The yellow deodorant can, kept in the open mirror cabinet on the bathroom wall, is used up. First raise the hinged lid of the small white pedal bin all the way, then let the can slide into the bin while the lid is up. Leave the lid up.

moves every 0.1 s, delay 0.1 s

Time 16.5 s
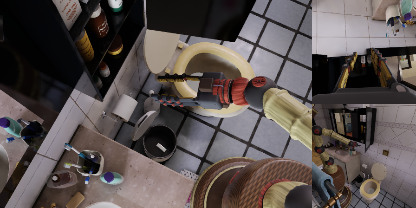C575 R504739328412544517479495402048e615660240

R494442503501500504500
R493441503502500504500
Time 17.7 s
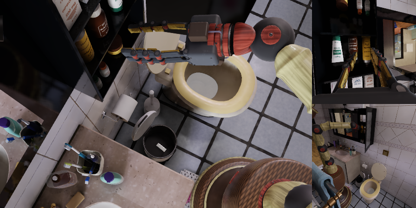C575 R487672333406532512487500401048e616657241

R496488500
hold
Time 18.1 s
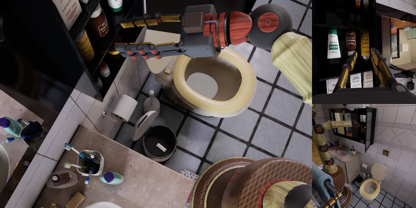C575 R485668333406532508491499400048e613657245

hold
hold
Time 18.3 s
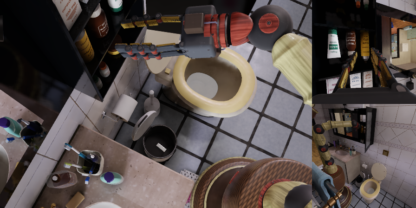C575 R485668333405531508492500400048e613657244

R493498499e495507507
R484497499
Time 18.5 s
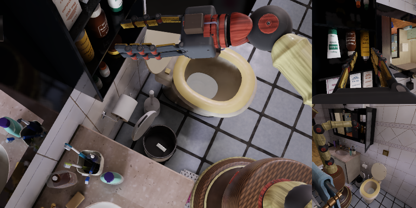C575 R485668333405531508491500400048e613657244

R478498499
R477496499
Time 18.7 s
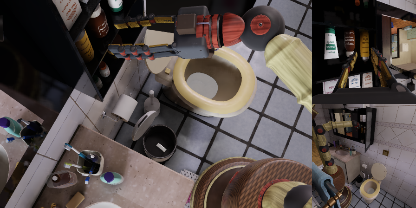C575 R480668333405532508491500400048e612659246

R477498500
R477497501
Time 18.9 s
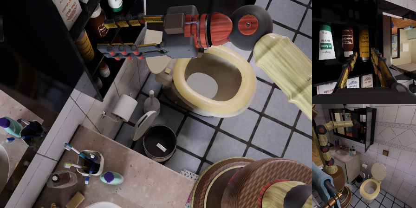C575 R475668333405532508491500400048e610658249

R477499502
R477498502
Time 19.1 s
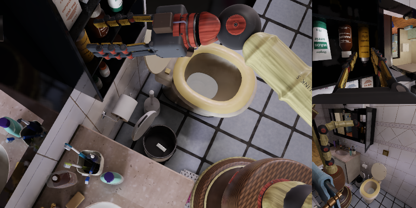C575 R469668333405532508491500400048e607659251

R479499502
R482498501500500501460
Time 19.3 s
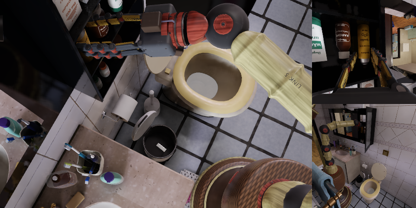C575 R464668334405532508491500400048e604659254

R487498501500500501460
R491497501500500501460
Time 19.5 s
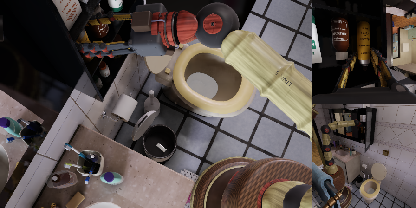C575 R460668334405531508492500400048e601659256

hold
R500498500
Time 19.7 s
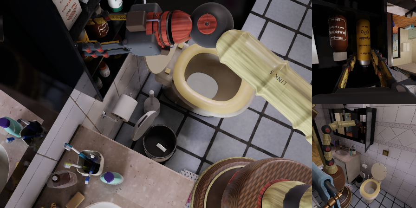C575 R458668334405531508492500400048e600659257

hold
hold
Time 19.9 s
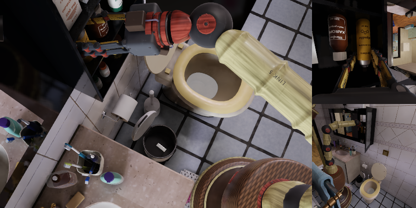C575 R458668334405531508492500400048e600660258

hold
R502498500500500500460
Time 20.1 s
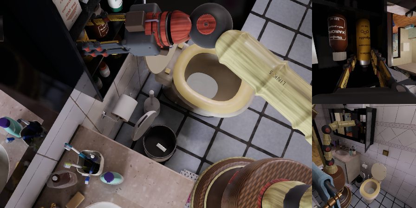C575 R458668334405531508492500400044e600660258

R502498500500500500490
R502498500500500500490
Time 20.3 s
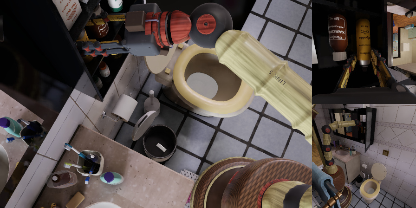C575 R458668334405531508491500400043e600660258

R502498500500500500490
hold
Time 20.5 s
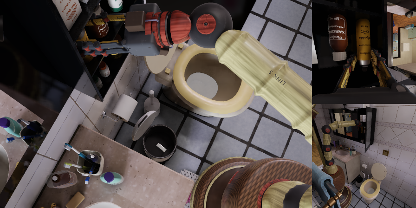C575 R458668334405531508491500400043e600660258

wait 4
R503498500
R504498500
hold
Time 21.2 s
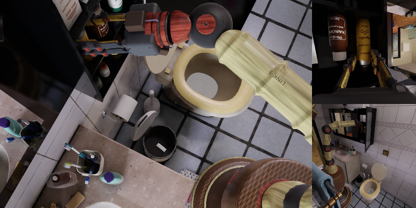C575 R458668334405531508491500400043e600660258

hold
hold
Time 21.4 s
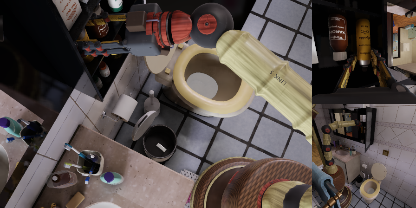C575 R458668334405531508492500400043e600659257

R506494500
R511490500
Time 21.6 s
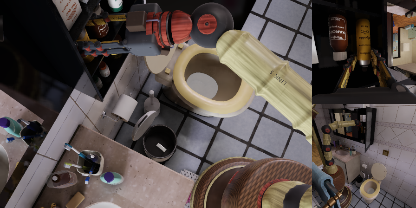C575 R458668334405531508492500400043e600659257

R519489499
R525492498
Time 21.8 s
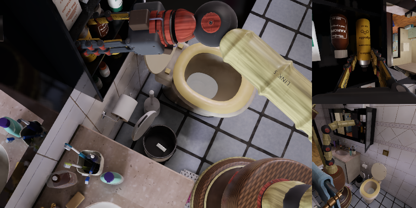C575 R460666334405531508492500400043e601659257

R530495497
R534497497
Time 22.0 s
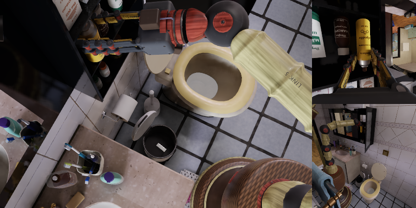C575 R466665333405531508492500400043e604659254

R539498497500501499500
R544501497499502499500
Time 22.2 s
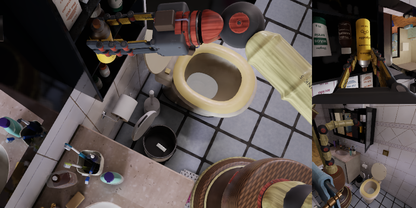C575 R471665333405531508492500400043e607658251

R548510495498504497500
R548520493498504495500
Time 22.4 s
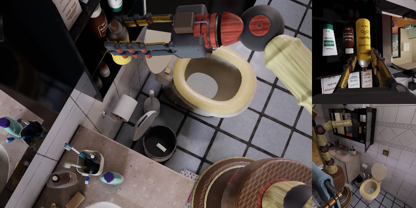C575 R482665332406531510490499401043e612658246

R543532491497503494500
R536541491496502492500
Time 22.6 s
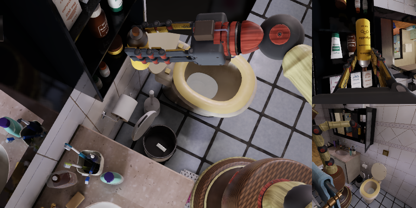C575 R493670330407535512487498401043e617659239

R529548492496501491500
R524551493496499491500
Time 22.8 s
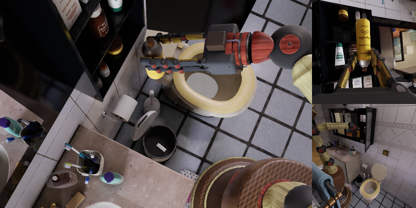C575 R499680328409540512485496401043e619659234

R520553493496499492500
R517553494496499492500
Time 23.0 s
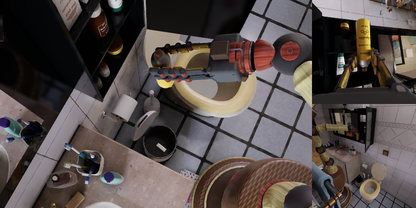C575 R504691327411545510486494401043e621660232

R514554494496499492500
R512554495497498493500
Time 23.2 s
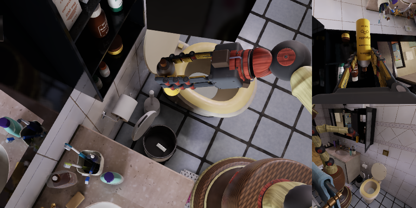C575 R507703325414550509486493401043e621660231

R509555496498498494500
R508555497498499495500
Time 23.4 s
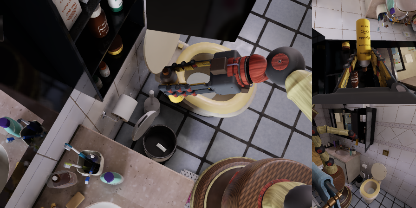C575 R509714324416554506487491401043e620660231

R506555498498500495500
R505555498498500495500
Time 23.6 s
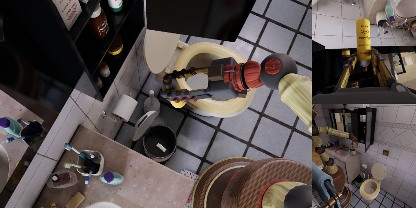C575 R510727324418557505487490401043e619660233

R504555499499499495500
R504555499499499496500
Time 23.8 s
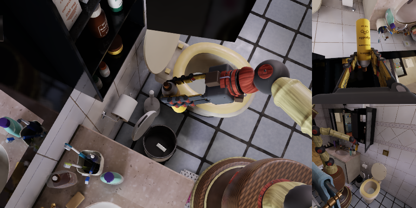C575 R511739324420560504487490401043e617660236

R503554500499500497500
R502555500499500497500
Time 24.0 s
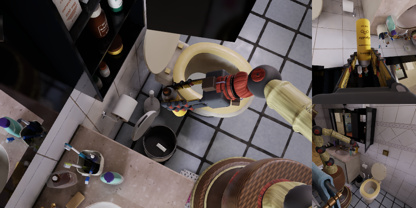C575 R511750324422562503488489401043e615661241

R501554500500500497500
R501555500500500496500
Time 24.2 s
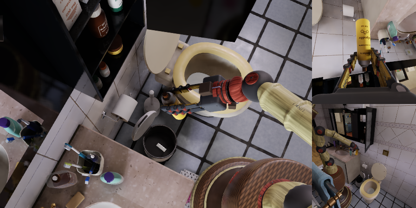C575 R511762324423564503488489401043e612661246

R501554500
R501554501500500497500
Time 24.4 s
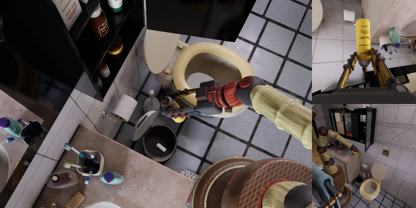C575 R511774324425566502488489401043e608662252

R500554501500501497500
R500555500500501496500
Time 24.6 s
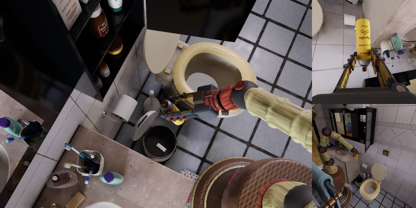C575 R511786324426567502487489401043e603664259

R500555500501500497500
R500554501501500497500
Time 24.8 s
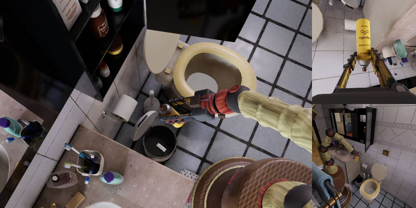C575 R510799324428569503487490401043e598668267

R500554501501501496500
R500554500501501496500
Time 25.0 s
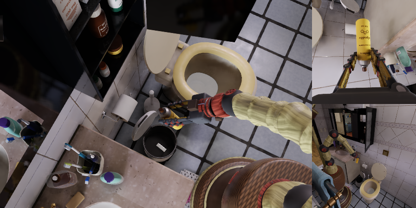C575 R510811324429571503487491401043e593673274

R500554500501501496500
R500554500501501496500
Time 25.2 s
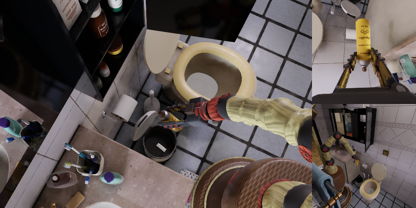C575 R510823324431573503486492401043e588678281

R500553500501501496500
R500554499501501496500
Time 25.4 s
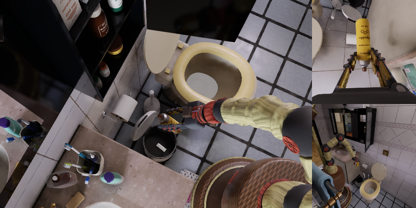C575 R509834324434575504486492401043e583685287

R500554499501501495500
R500554499501501495500
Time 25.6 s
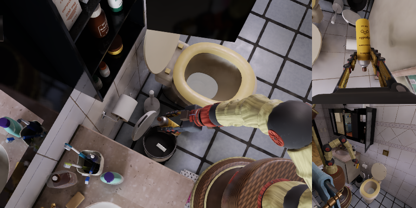C575 R509846324436577505485493401043e577693292

R500553500501501495500
R500554499501501495500
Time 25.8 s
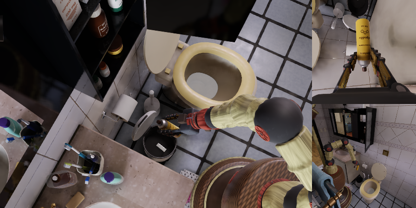C575 R509858324439579505484494401043e573701296

R500554499501501494500
R500554500501501494500
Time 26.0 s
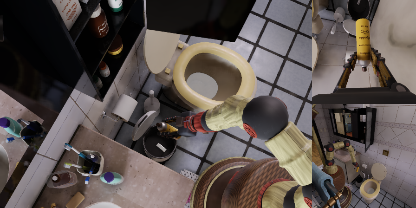C575 R509871323442581506484495401043e568710300

R498553500501501495500
R498553500501501495500
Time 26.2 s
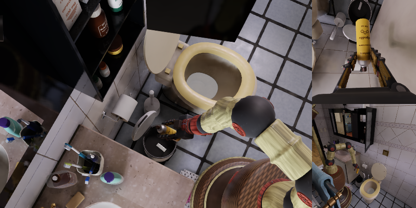C575 R509882323446584506483497401043e563720303

R497553500500500494500
R496553501500500495500
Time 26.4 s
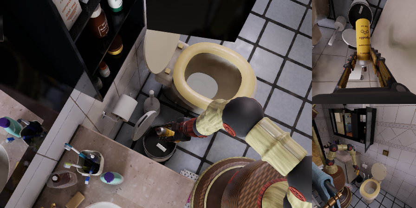C575 R509894323449586507483497401043e559730305

R494553503501501495500
R493553503501501495500
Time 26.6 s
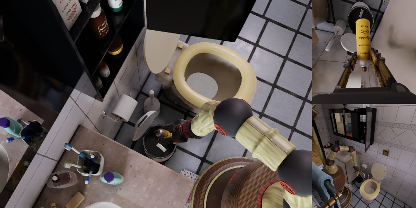C575 R508906323453588506483498401043e555740307

R491552504501500496500
R489551505500500497500
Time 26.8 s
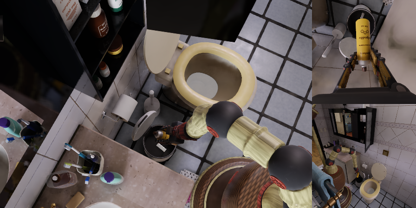C575 R506918324456590507483499402043e551750307

R488546506500500498500
R486539507501500499500
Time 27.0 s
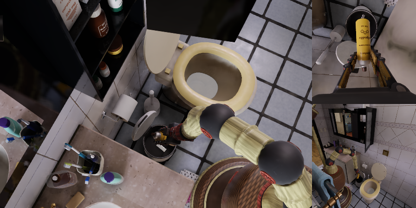C575 R504930325458591506483499401043e548761309

R489529506
R491518505
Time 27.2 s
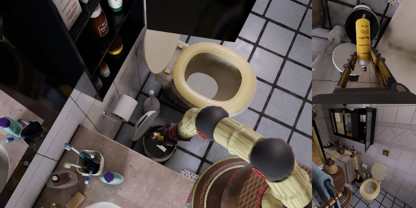C575 R501938326459591506483499401043e546770309

R494507504e499513497
R498500501500500500500e501506497
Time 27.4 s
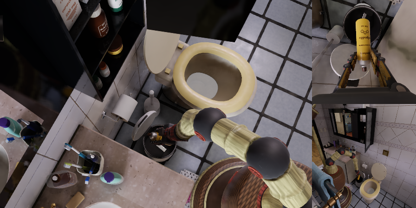C575 R500942327459591507483500401043e545776309

Re500502498
hold
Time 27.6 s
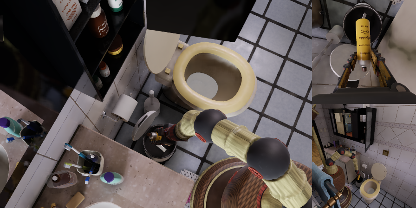C575 R500942327459591507483500401043e545777308

hold
hold
R500498500
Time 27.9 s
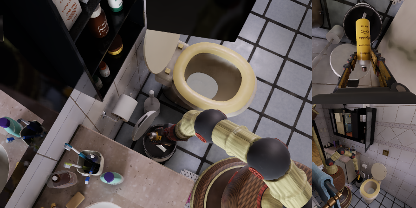C575 R500942327459591507483500401043e545776308

R499499500
hold
